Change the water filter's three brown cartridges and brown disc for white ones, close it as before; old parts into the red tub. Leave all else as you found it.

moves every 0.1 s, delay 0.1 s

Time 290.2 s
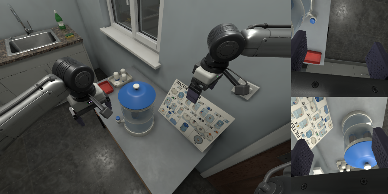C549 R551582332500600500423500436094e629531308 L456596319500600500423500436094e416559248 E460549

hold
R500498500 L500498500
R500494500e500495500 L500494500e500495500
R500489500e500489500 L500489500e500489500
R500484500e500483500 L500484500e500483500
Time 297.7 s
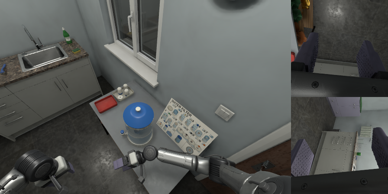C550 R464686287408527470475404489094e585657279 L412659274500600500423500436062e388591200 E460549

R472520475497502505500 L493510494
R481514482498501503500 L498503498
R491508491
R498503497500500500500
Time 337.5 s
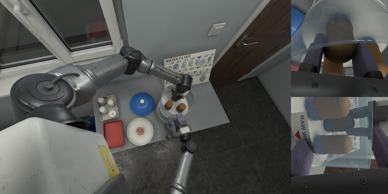C569 R550698292477517596496401517094e523657183 L554701331500600500581500442046e481620342 E560569

L500500499500440500500
L500500499500439500500
L500500499500439500500
L500500499500439500500
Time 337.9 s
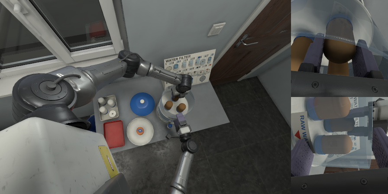C569 R550698292477517596496401517094e523657183 L554701331500600500596500528046e479624340 E560569

L500500499500440500500
L500500499500440500500
L500500499500439500500e496509493
L500500499500440500500
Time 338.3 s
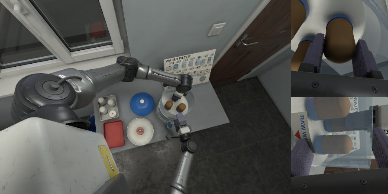C569 R550698292477517596496402517094e523657183 L554701330500600500538500592046e477629336 E560569

L500500499500440500500
L500500499500440500500
L500500499500439500500
L500500499500439500500
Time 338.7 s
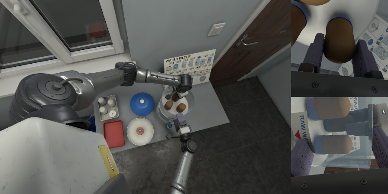C569 R550698292477517596496402517094e523657183 L554701330500600500452500588046e475633332 E560569

L500500499500439500500
L500500500500440500500e498510487
L500500500500440500500
L500500500500439500500
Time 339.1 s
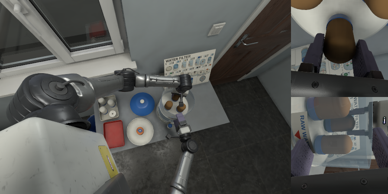C569 R550698292477517596496402517094e523657183 L554701330500600500401500517046e474638326 E560569

L500500499500439500500
L500500499500439500500e501511482
L500500500500440500500
L500500500500440500500
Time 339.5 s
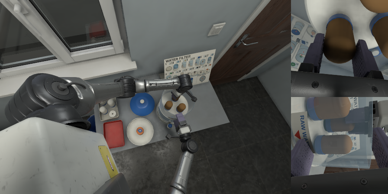C569 R550698292477517596496401517094e523657183 L554701330500600500426500433046e474644319 E560569

L500500499500440500500
L501499500500439500500e509513464
L500500499500455500500e511511464
L500500499500479500500
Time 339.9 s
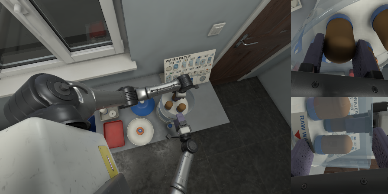C569 R550698292477517596496401517094e523657183 L554700330500600500504500400046e476649307 E560569

hold
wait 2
L499500499500501500510
hold
hold
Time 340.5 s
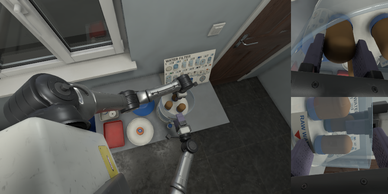C569 R550698292477517596496401517094e523657183 L554700330500600500514500401046e477650302 E560569

hold
hold
L500500500500516500500
L500500500500540500500
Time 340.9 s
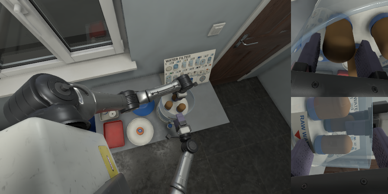C569 R550698292477517596496402517094e523657183 L554700330500600500511500401056e477650302 E560569

L500500501500555500500
L500500500500559500500
L499501499499560500500
L499501499499561500500e495490525
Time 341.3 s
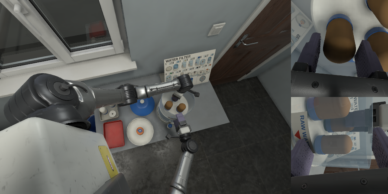C569 R550698292477517596496402517094e523657183 L554700330500600500436500423056e475648309 E560569

L500500500500561500500
L499500500500560500500
L500500500500560500500
L499500500500560500500
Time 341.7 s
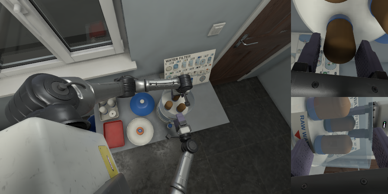C569 R550698292477517596496402517094e523657183 L554700330500600500400500503056e474643319 E560569

L500500500500560500500
L499500500500561501500e502485519
L500500500499561501500
L500500500499560500500
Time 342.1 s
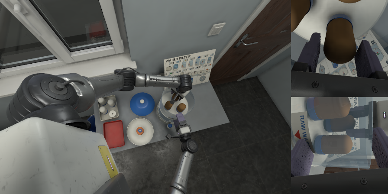C569 R550698292477517596496402517094e523657183 L554700330500600501440499580056e474638327 E560569

L499500499500560500500
L499500499500560500500
L500500500500560500500
L500500500500561500500
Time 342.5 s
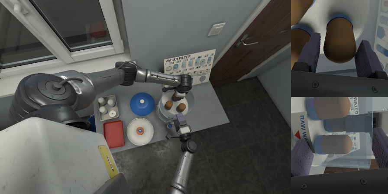C569 R550698292477517596496402517094e523657183 L554700330500600500525500597056e475633333 E560569

L500500500500560500500
L499500500500560500500
L499501499500561500500
L500500499500560500500
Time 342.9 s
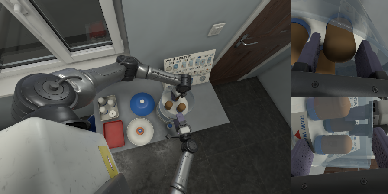C569 R550698292477517596496402517094e523657183 L554700330500600500591499541056e477628337 E560569

L500500500500560500500
L499500500500561501500e507487508
L499500500500561501500
L500500500500560500500
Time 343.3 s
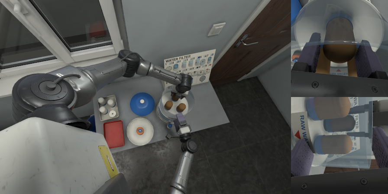C569 R550698292477517596496402517094e523657183 L554700330500600500588500453056e479623340 E560569

L500501499500560500500
L500500499500560500479
L500500500500545500500
L499500500499521500500
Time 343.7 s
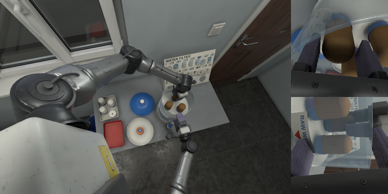C569 R550698292477517596496402517094e523657183 L554700330500600501521500402056e481619342 E560569

hold
L499500500500500500500
hold
hold
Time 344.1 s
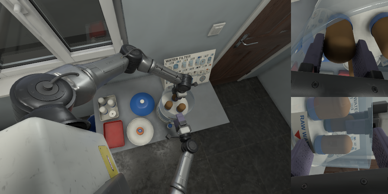C569 R550698292477517596496402517094e523657183 L554700330500600500512500401046e481618342 E560569

L500500499500484500500
L500500499500460500500
L500500499500445500500
L500500499500440500500
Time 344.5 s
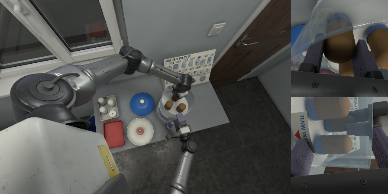C569 R550698292477517596496402517094e523657183 L554700331500600500548500412046e481620342 E560569

L500500499500439500500e497507496
L500500499500440500500
L500500499500440500500
L500500499500440500500
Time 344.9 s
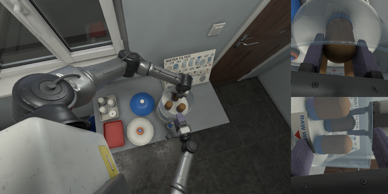C569 R550698292477517596496402517094e523657183 L554700331500600500599500483046e479623340 E560569

L500500499500439500500
L500500499500439500500
L500500499499440500500
L500500499499440500500
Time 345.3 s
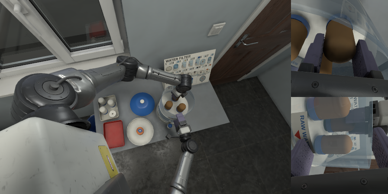C569 R550698292477517596496402517094e523657183 L554700331500600501575500566046e477628337 E560569

L500500499500439500500
L500500499500439500500e497510491
L500500499499440500500
L500500499500440500500
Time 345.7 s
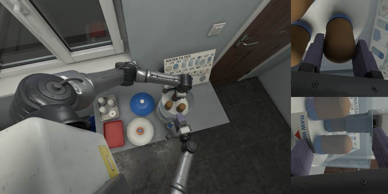C569 R550698292477517596496402517094e523657183 L554700331500600500494500600046e475633332 E560569

L500500499500439500500
L500500499500439500500
L500500499500440500500
L500500499500440500500
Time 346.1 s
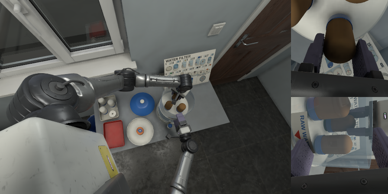C569 R550698292477517596496402517094e523657183 L554700330500600500418500558046e474638326 E560569

L500500499500439500500e499510484
L500500499500440500500
L500500499500440500500
L500500499500439500500
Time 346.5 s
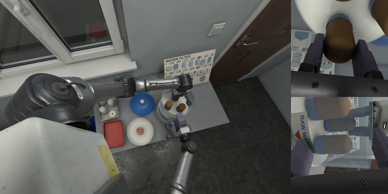C569 R550698292477517596496402517094e523657183 L554700330500600500404500472046e474643319 E560569

L500500499500440500500
L500500499500440500500e504509479
L500500499500440500500
L500500499500440499500e510509466
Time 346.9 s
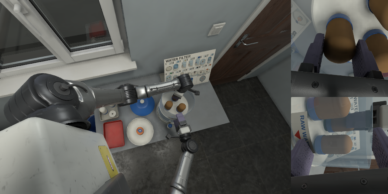C569 R550698292477517596496401517094e523657183 L554700330500600500462500407046e475648310 E560569

L500500499500455500500e512507465
L500501499500479500500
L500501500500495500500
hold
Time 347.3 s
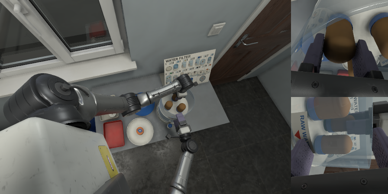C569 R550698292477517596496402517094e523657183 L554700330500600500513500401046e479650298 E560569

hold
L499499499
L499496499e502501495
L500495500e503501494
hold
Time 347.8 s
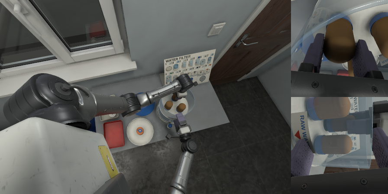C569 R550698292477517596496401517094e523657183 L554699330500600500514500401046e479651297 E560569

hold
hold
L499498499500501500500
L499489499500504500500e501500496
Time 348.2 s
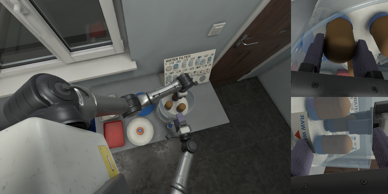C569 R550698292477517596496402517094e523657183 L554699330500600500513500401046e479651297 E560569

L500478500500508500500e503500494
L501463500500514500500
L500452500500518500500
L498447500500521500500
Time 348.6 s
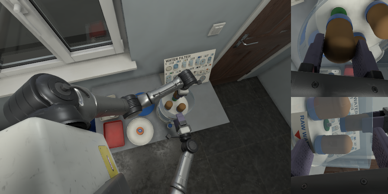C569 R550698292477517596496402517094e523657183 L554687330500600500498500400046e480651296 E560569

L495448496500522501500e499495518
L484458489500523500500e479496535
L470473479500525500500e456494552
L457489472500524501500e447495547
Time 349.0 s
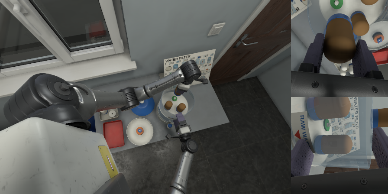C569 R550698292477517596496402517094e523657183 L550667327501600501466501406046e477649305 E560569

L453498468499522501500e449497530
L453502466498521501500e453499519
L453502468499521501500e456499511
L454503469499521501500e457498507
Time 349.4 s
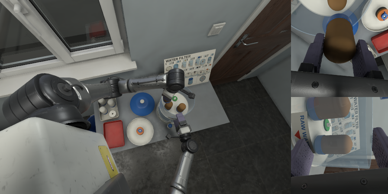C569 R550698292477517596496401517094e523657183 L530665314501600500437501422046e456648320 E560569

L453506470499522501500e457494510
L454514474500521501500e455492510
L454522478500521500500e453491507
L454527480499521500500e452488506
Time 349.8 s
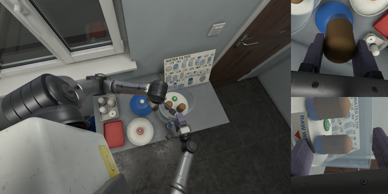C569 R550698292477517596496402517094e523657183 L511669303500600501416501446046e437646324 E560569

L455528482499521501500
L456528483500521501500
L456528483500521500500
L456528483500521500500
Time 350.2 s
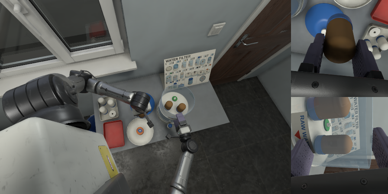C569 R550698292477517596496402517094e523657183 L492682296500600500403500475046e418640326 E560569

L456528483500520500500
L456528483500520500500e474481505
L456527483499521500500
L456527483499521501500
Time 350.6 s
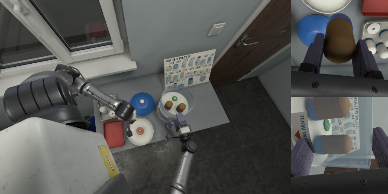C569 R550698292477517596496402517094e523657183 L473694289501600500400501506046e404632328 E560569

L456528482500520501500
L457528483500520500500
L457527483500520500500
L457529484500520500500e490495496
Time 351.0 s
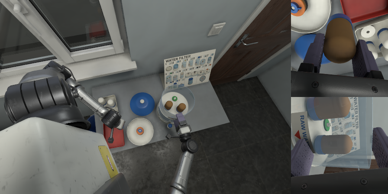C569 R550698292477517596496402517094e523657183 L454706282500600500407500536046e396626328 E560569

L460532484500519500500e494499494
L469538488500514500500
L480542491500509501500
L490538495500505501500
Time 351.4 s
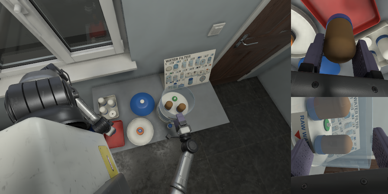C569 R550698292477517596496402517094e523657183 L439722276500600500418500558046e393626324 E560569

L497528499
L499514500
hold
hold
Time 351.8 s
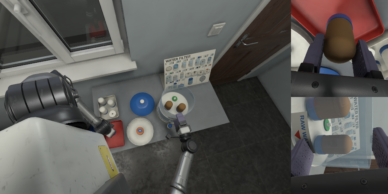C569 R550698292477517596496402517094e523657183 L437732275500600500420500560046e394632319 E560569

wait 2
L499507500
L499515501
L500520500
L500522500
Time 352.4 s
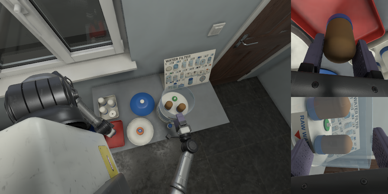C569 R550698292477517596496402517094e523657183 L437735275500600500420499560046e395633318 E560569

L500520499e508510494
L500516499500500500512
L499509500
hold
